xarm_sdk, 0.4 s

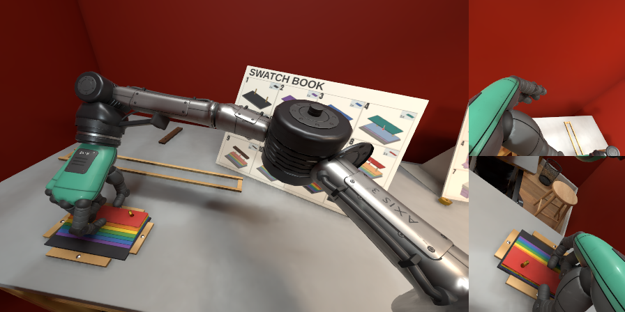R 489 99 13, -2 -4 -100, -90 43 0, 15, tips 17 26 107, 17 66 108, 6 45 63, -10 42 56, -22 41 51. L 238 329 386, 80 -49 -36, -48 -87 10, 96, tips 15 12 123, 21 -106 124, 4 -106 125, -13 -107 122, -28 -104 102. Base. Head -20 14. Camera 258 -32 306, 75 -33 -57, -32 -94 13
right.set_servo_cartesian([489.2, 99.3, 13.3, -180.0, -2.7, -115.4])
right.set_gripper_position(132)
right.move_thumb(16.7, 26.0, 107.0)
right.move_index(17.2, 66.4, 108.1)
right.move_middle(6.4, 45.4, 62.6)
right.move_ring(-10.3, 42.1, 56.0)
right.move_little(-21.8, 41.3, 50.7)
left.set_servo_cartesian([238.2, 328.9, 386.0, 164.0, -67.8, -14.2])
left.set_gripper_position(850)
left.move_thumb(15.1, 12.0, 123.1)
left.move_index(21.1, -105.7, 124.2)
left.move_middle(4.0, -106.2, 125.3)
left.move_ring(-12.6, -106.9, 121.5)
left.move_little(-28.1, -104.4, 102.2)
base.move(0.0, 0.0, 0.0)
head.move(-20.1, 14.3)

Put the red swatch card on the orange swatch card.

right.set_servo_cartesian([489.4, 99.5, 12.9, -180.0, -2.7, -115.4])
right.set_gripper_position(164)
right.move_thumb(15.8, 23.0, 106.9)
right.move_index(17.3, 68.5, 108.0)
right.move_middle(6.4, 44.6, 63.1)
right.move_ring(-10.3, 41.1, 56.0)
right.move_little(-21.4, 41.3, 50.7)
left.set_servo_cartesian([238.2, 328.7, 386.1, 164.0, -67.9, -14.2])
base.move(0.0, -0.1, 0.0)
head.move(-19.9, 14.3)
